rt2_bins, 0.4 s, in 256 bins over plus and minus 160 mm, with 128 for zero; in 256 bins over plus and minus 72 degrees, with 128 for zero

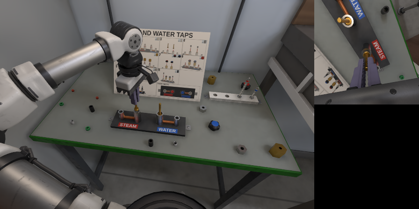R 632 149 130, 0 0 -100, -96 26 0, 7. Base. Head 8 46. Camera 250 12 517, 69 10 -72, 15 -99 0

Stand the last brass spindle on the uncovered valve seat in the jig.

0 128 127 120 128 128 128 255 128 128 128 128 128
